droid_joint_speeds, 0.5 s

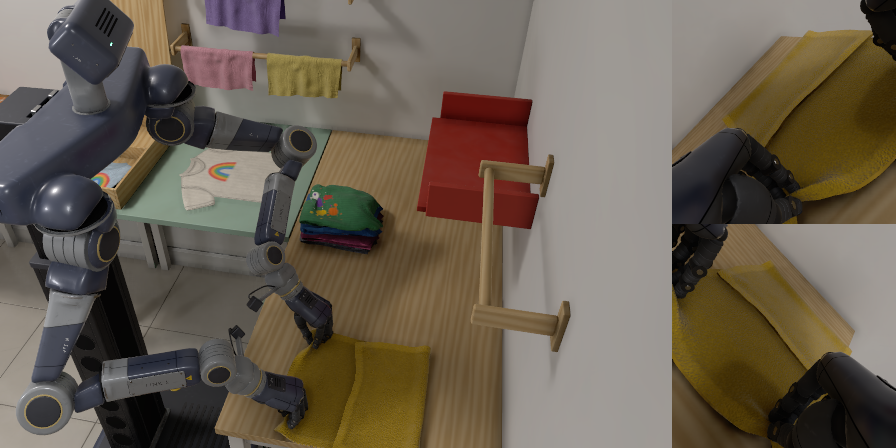R joints 96 36 -117 105 24 -47 12, 432 -213 827, 6 2 -100, 96 26 6, 0, tips 15 37 125, 20 50 125, 5 51 125, -13 47 122, -27 49 109. L joints 18 64 -118 93 15 -60 92, 447 -20 827, 6 -2 -100, -96 29 -6, 0, tips 17 -37 125, 22 -53 126, 4 -52 125, -13 -47 122, -27 -48 109. Torso joints 640. Base. Camera 661 -944 1982, -13 75 -64, 99 17 0

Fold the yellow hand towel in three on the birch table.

[0.33, 0.37, -0.58, 0.28, -0.41, 0.36, 0.55, 1.00, 0.000, 0.000, 0.000, 0.000, 0.000, 0.000, 0.000, 0.000, 0.000, 0.000, 0.000, 0.000, 0.000, 0.000, 0.000, 0.06, -0.12, -0.17, 0.31, -0.38, -0.31, 0.25, 1.00, 0.000, 0.000, 0.000, 0.000, 0.000, 0.000, 0.000, 0.000, 0.000, 0.000, 0.000, 0.000, 0.000, 0.000, 0.000, 0.000, 0.000, 0.000, 0.000]
